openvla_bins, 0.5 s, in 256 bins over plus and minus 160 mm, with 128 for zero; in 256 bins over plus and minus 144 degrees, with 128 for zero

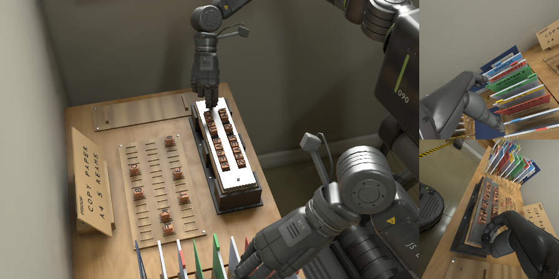R 4 -114 1328, -1 66 75, 0 75 -66, 16, tips 16 31 125, 24 62 125, 6 61 125, -10 43 56, -22 42 50. L 101 199 746, 0 66 75, 93 -28 25, 96, tips 15 12 123, 21 -106 124, 4 -106 125, -13 -107 122, -28 -104 102. Base. Camera 1015, 1 -66 -75

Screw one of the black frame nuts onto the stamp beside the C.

129 128 128 128 128 128 63 125 108 133 130 141 131 128 139 132 128 128 128 128 128 128 128 128 128 128 128 128 255 128 128 128 128 128 128 128 128 128 128 128 128 128 128 128 128 128 128
